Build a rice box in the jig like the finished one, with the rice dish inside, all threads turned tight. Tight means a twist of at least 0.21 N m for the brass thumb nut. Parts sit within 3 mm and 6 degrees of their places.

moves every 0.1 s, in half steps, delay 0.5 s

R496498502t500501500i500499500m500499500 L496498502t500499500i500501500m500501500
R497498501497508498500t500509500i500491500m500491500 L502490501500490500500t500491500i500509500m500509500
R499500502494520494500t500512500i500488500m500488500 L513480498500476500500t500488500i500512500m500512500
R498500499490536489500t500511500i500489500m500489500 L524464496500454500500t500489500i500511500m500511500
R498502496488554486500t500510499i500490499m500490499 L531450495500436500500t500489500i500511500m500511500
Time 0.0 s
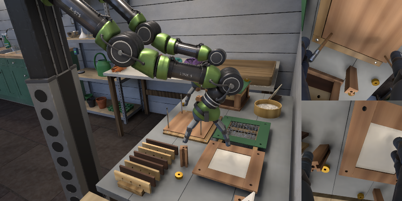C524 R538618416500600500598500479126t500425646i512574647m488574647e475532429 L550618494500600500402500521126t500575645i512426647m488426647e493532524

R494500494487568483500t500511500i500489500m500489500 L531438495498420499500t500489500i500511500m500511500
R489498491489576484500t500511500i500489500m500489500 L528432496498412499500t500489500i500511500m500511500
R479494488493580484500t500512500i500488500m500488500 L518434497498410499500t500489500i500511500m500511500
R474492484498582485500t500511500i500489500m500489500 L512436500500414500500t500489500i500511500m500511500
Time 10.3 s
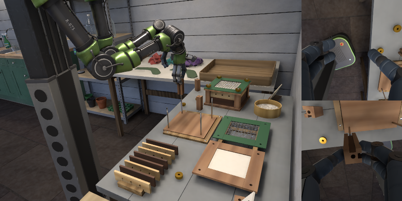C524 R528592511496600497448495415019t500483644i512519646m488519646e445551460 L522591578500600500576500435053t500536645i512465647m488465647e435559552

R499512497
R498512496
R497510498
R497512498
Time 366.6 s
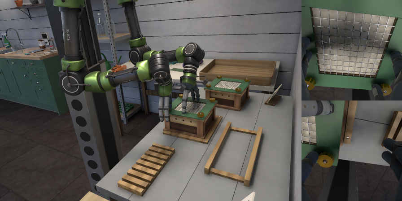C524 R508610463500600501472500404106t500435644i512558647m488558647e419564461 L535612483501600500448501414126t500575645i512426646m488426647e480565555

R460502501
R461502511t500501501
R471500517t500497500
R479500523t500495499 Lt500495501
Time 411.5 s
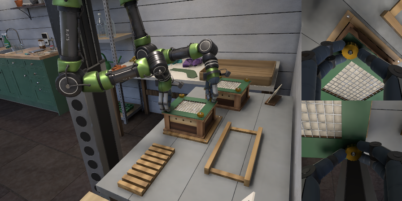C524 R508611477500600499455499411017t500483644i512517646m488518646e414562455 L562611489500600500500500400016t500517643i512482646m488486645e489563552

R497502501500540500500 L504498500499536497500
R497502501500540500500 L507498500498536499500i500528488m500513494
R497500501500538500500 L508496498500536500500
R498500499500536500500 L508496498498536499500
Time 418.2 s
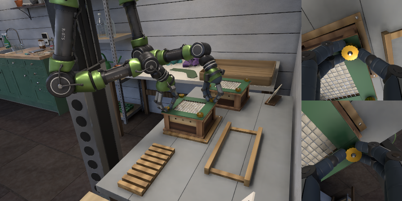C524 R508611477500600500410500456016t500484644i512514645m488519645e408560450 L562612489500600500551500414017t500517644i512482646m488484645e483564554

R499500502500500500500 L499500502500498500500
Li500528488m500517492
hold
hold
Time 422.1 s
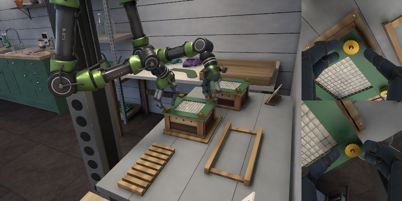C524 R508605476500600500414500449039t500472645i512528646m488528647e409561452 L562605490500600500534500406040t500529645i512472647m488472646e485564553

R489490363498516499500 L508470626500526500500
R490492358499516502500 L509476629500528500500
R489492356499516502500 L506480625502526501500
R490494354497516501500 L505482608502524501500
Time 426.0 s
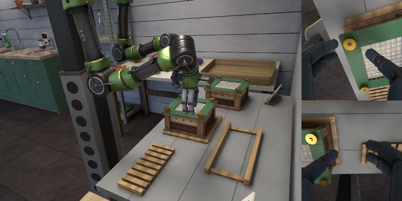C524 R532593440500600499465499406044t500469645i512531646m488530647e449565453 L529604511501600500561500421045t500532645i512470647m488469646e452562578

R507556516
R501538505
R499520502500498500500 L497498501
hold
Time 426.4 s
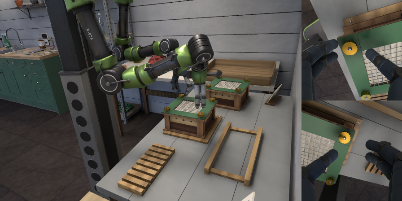C524 R541598454500600499494499400044t500469645i512531646m488530647e457563453 L529607511501600500561499421045t500532645i512470647m488469646e451562579

R497500501500500500500
R497498501
hold
R497502501500496500500m500499500 L497504501i500501499m500501500
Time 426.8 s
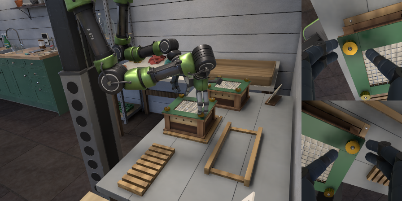C524 R542606456500600500498500400044t500469645i512531646m488530647e457564454 L529607511501600500562499421045t500532645i512470647m488469646e451562579

R496512500500488500500t500508499i500493499m500493499 L497516501499502502500t500491498i500508498m500507499
R495520501502484501500t500503500i500497500m500497500 L496524500t500497500i500503500m500503500
R495528501502486501500t500508499i500494499m500494499 L498526499t500492499i500506499m500506499
R497524501t500518494i500486496m500485496 L498520499t500483495i500514497m500514497
R497516501500496500500t500499501i500500501m500501501 Lt500496500i500503500m500503500
Rm500504501 Lt500506502i500495501m500497501
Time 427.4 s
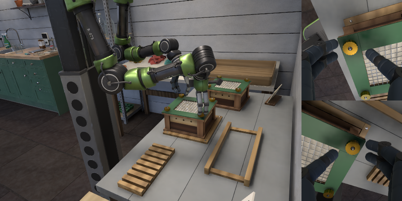C524 R542606456500600500498500400044t500469645i512531646m488530647e457564454 L529607511501600500562499421045t500532645i512470647m488469646e451562579

Rt500489503i500507502m500509502 Lt500511503i500492502m500493502
Rt500495501m500504500
Rt500499500i500501500 Lt500502500m500498500
Rt500502500i500498500m500499500 Lt500498500i500501500m500502500
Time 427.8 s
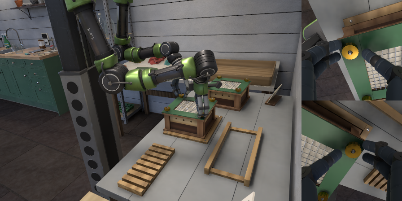C524 R541611457500600500506500400021t500482643i512521644m488519645e458563454 L529611510500600499561500421021t500518643i512481645m488480645e451562579

Rt500510500i500489500m500490500 Lt500489500i500510500m500511500
Rt500512500i500488500m500489500 Lt500488500i500512500m500512500
Rt500503500i500499500m500499500 Lt500498500i500502500m500502500
R498500499500502500500t500508496i500493497m500494498 L497500501501502498500t500491496i500507497m500508497
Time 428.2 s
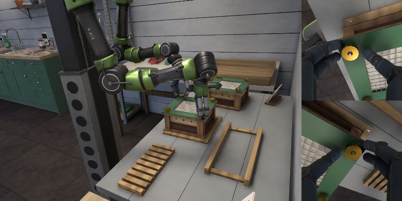C524 R541611457500600500507500400038t500472646i512527647m488527646e458563454 L529611510500600499561500421038t500528645i512474647m488473647e451562579

Rt500518491i500484493m500487494 Lt500480490i500516493m500516493
Rt500529484i500475489m500477490 L498498499500502500500t500471484i500524489m500524489
R497498501500502500500m500480492 L500498500500502500500t500473486i500522491
Rt500527486i500476490 Lt500473486i500523490m500523490
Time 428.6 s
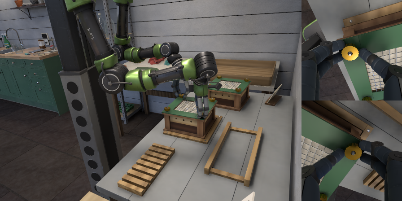C524 R541611457500600500507500400022t500480646i512520647m488519647e458563454 L529611511500600499561500421022t500520646i512481647m488481647e451562579

R498496499500506500500m500481492 L499496502500506500500t500474487m500522491
R500496500500510500500t500523489i500478492m500483494 L497496501500510500500t500476488i500521491m500521491
R500496500500516500500t500520491i500481493m500486495 L497496501500516500500t500474486i500523490m500522490
R500496500501522498500t500523489i500479492m500483494 L497496501500520500500
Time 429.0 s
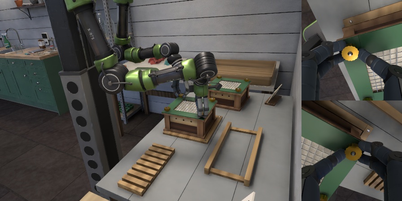C524 R541612457500600500506500400017t500483643i512519646m488516645e458563454 L529612510500600500560500420017t500517643i512482645m488483645e451562579

R498496499501524498500t500521491i500481493m500485494 L497496501498524499500
R498496499501526498500t500518493i500483494m500486495 L497496501498526499500t500474487
R497498501500526500500t500521491i500482493m500484494 L497496501500526500500
R497498501500526500500t500524489i500480492m500482493 L497496501500526500500
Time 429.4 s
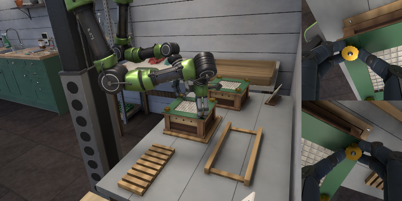C524 R541611457499600500501500400018t500483643i512519646m488517645e457564454 L529612510500600500556500417017t500517643i512483645m488483645e451562578

R499498502500522500500t500527486i500478491m500479491 L497496501500522500500
R499498502500518500500i500478490m500478490 L497496501498518499500
R497498501498514499500 L497496501498514499500
R497498501498510499500 L497496501500512500500
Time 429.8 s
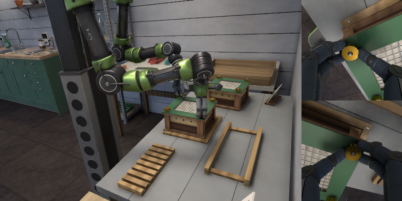C524 R542611456500600500486500401017t500483644i512517646m488517645e455564454 L529612510500600500544500410017t500517643i512483645m488483645e451562577

R497498501500510500500 L498496499500510500500
R497498501501510498500 L498498499500510500500
R497498501501510498500 L497496501500510500500
R497498501501510498500 L497496501500510500500
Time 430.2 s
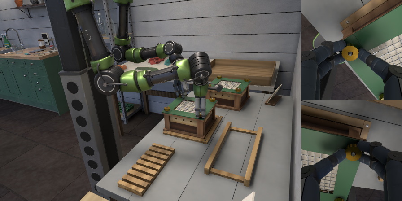C524 R542611456500600500475500403017t500483644i512517646m488517645e453564455 L528612510500600500534500406017t500517643i512483645m488483645e452563576

R499498502500510500500 L499496502500510500500
R500498500500510500500 L499498502500510500500
R500498500500510500500 L497498501498510499500
R499498502500510500500 L497496501498510499500
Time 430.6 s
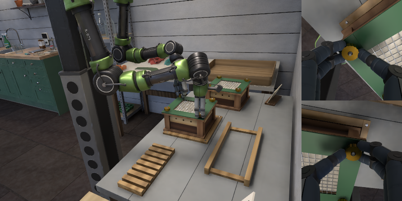C524 R542611457500600500470500405017t500483643i512517646m488517645e452565455 L528612510499600500529500404017t500517643i512482645m488483645e452563575

R499498502500510500500 L497496501500510500500
R497498501500510500500 L498498499500510500500
R497498501500510500500 L498498499500510500500
R497498501500510500500 L497496501500510500500
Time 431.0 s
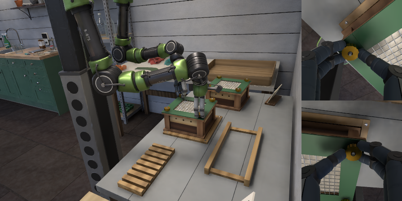C524 R542611456500600500466500406017t500483643i512517646m488517646e451565455 L528612510499600500524500403017t500517643i512482645m488484645e452563575

R497498501500510500500 L499496502500510500500
R497498501501510498500 L499498502500510500500
R497498501501510498500 L499498502498510499500
R499498502501510498500 L497496501498510499500
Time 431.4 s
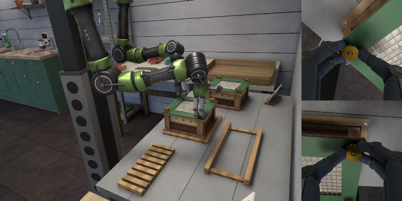C524 R542611456500600500461500408017t500483643i512517646m488518646e450565455 L528612510500600500519500402017t500517643i512482646m488484645e453563574

R500498500500510500500 L498496499500512500500
R500498500500510500500t500525487m500477489 L498498499500512500500
R499498502500512500500 L500498500500512500500
R499498502500512500500 L499496502500510500500
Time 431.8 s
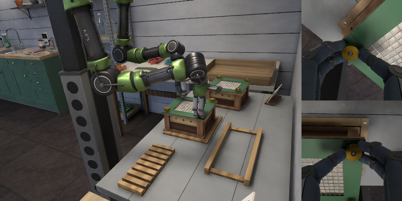C524 R542611456500600500456500410017t500483643i512517646m488518646e449565455 L528612510499600500514500401017t500517643i512482646m488484645e453563574

R497498501500498500500 L497498501500498500500
hold
hold
hold
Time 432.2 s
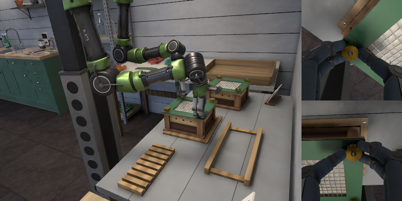C524 R542611456500600500452500412017t500483643i512517646m488518646e449565455 L528612510499600500509500400017t500517643i512482646m488484645e454563573

hold
R499498502501506498500
R499498502501512498500
R500498500501520498500
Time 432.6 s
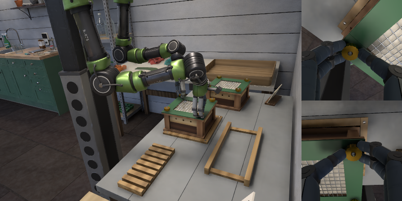C524 R542611456500600500453500412017t500483643i512517646m488518645e449565455 L528612510499600500510500401017t500517643i512482646m488484645e454563573

R500498500500524500500 Li500524489
R500498500500526500500
R499498502500526500500
R499498502500522500500
R499498502500518500500t500525488i500479491m500475488
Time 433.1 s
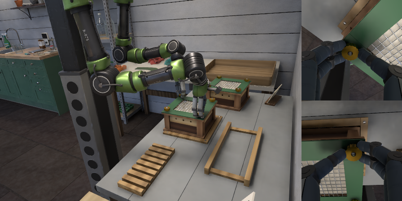C524 R542611456500600500450500413017t500483643i512517646m488518645e448565456 L528612510499600500510500401017t500517643i512482646m488484645e454563573

R497498501500494500500 L497498501500500500500
hold
hold
hold
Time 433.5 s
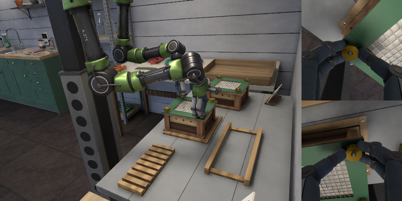C524 R542611456500600500439500421017t500484643i512517646m488518645e446565456 L528612510499600500510500401017t500517643i512482646m488484645e454563573

hold
R497498501500500500500 L497498501500500500500
R497498501500498500500 L497498501500496500500
R497498501500496500500 L497498501500494500500
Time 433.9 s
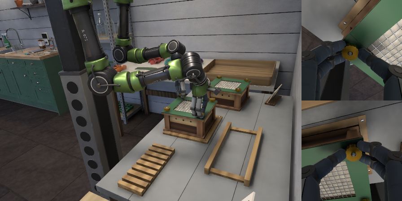C524 R542611456500600500440500420017t500483643i512517646m488518645e446565456 L528612510499600500511500401017t500517643i512482646m488484645e454563573

R497498501500494500500 L497498501498494499500
hold
hold
hold
hold
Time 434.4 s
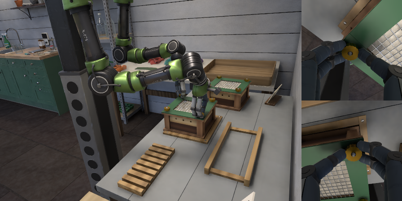C524 R542611456500600500441500419017t500483643i512517646m488518645e447565456 L528612510499600500512501401017t500517643i512482646m488484645e454563574

hold
hold
hold
Lt500475488i500525489
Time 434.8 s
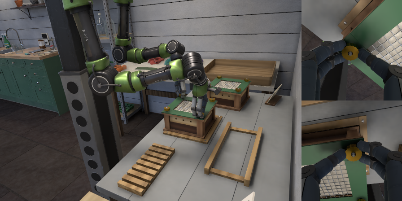C524 R542611456500600500443500418017t500483643i512517646m488518645e447565456 L528612510499600500515500401017t500517643i512482646m488484645e453563574

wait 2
Rt500513495i500489496m500487495 Lt500487495i500513495m500511496
R497496501t500499500i500499500m500499500 Lt500499500i500500501m500501500
Rt500499500i500501500m500501500 Lt500501500i500499500m500499500
Rt500498500i500503500m500502500 Lt500502500i500498500m500497500
Rt500497500i500503500m500503500 Lt500503499i500497499m500497499
Rt500493500i500508500m500507500 Lt500507500i500493500m500492500
Rt500492501i500508500m500507501 Lt500509501i500492500m500492500
Lt500507502i500494501m500493501
Rt500496501
hold
L497498501
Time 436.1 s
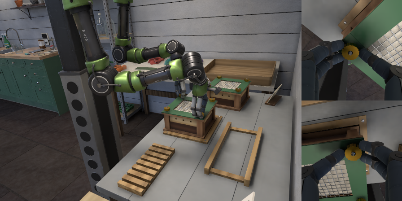C524 R542611456500600500443500418024t500479644i512521646m488521646e447565456 L528612510499600500514500401024t500521643i512479646m488480645e453563574

hold
R498496499 L497496501
hold
R497484501 L498484499
R497466501 L498464499
R497440498 L498438503
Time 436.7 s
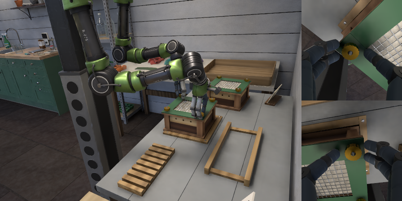C524 R542611456500600500443500418039t500472645i512528646m488527646e447565456 L528612510499600500514500401040t500529645i512472647m488472646e453563574

R492418493 L498414511
R485406482 L498404527
R473408467500502500500 L498406546
R459420447 L499422572
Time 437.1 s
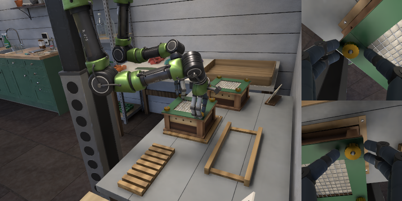C524 R542610456500600500443500418039t500472645i512528646m488527646e447565456 L528610510499600500514500401040t500529645i512472647m488472646e453563574

R446438427500504500500 L497440598
R435454414 L496456615
R431464409500504500500 L498466620503500499500
R436474417 L497474610
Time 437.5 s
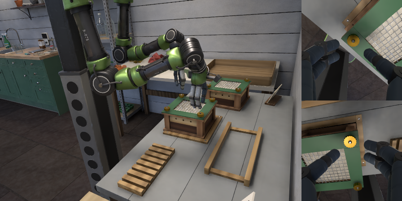C524 R540595454500600500443500418039t500471645i512528646m488527646e449565455 L528594514500600499514499401040t500529645i512472647m488472646e454563572

R448480431 L497480590
R465488453499502502500 L498488562
hold
R491498492 L499498513
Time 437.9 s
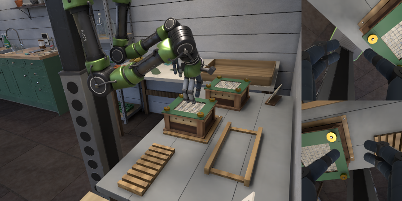C524 R530585440501600500441501419039t500471645i512528646m488527646e446565454 L528585532500600499514499401040t500529645i512472647m488472646e448563568

hold
hold
hold
R491502518500490500500t500497500i500503500m500503500 L510500483498494499500t500503500i500498500m500497500
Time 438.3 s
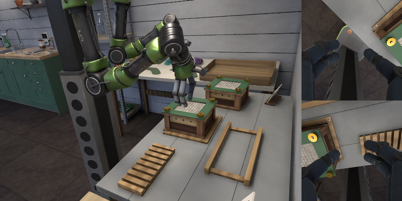C524 R523583431500600500440501420039t500471645i512528646m488527646e444565454 L528583544500600500515500401040t500529645i512472647m488472646e447562563

R485508540500480500500 L524504461498488499500
R475516572500466500500 L543508433500480500500i500498500
R467522593500454500500 L554510411500474500500
R461526612501446498500 L566512395500468500500
R455528620501440498500 L570512384498464499500
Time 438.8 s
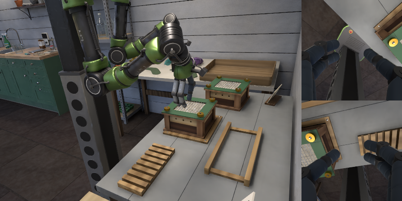C524 R523583431500600500440500420039t500471645i512528646m488527646e444565454 L528583544500600500515500401040t500529645i512472647m488472646e447563563

R453530624501440498500 L573512378498462499500
R454530622500440500500 L573512376499462497500
R458534612502444501500 L574514377499464497500
R463538599502450501500 L572516380499464497500
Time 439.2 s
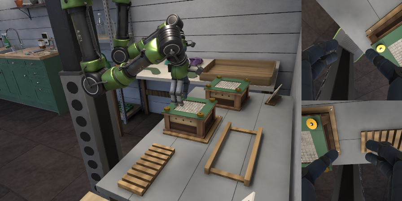C524 R520585440500600500454500411044t500469645i512531646m488530647e440566456 L534584535500600501524501403045t500531645i512470647m488470646e453564566

R471550576502462501500 L565526392498468499500
R479562555502472501500 L555540409498472499500
R488564532503484499500 L541562432498478499500
R492558516 L528578454499484497500
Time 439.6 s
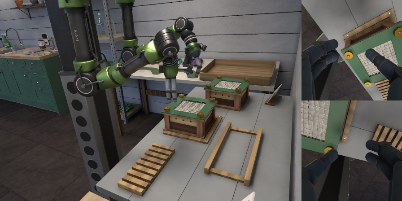C524 R512591463501600499492499400045t500469645i512531646m488530647e430565458 L548587512499600501546501411045t500532645i512470647m488470646e472566562

R496538507 L516580474
L506570490498496499500
L501544498498498499500
hold
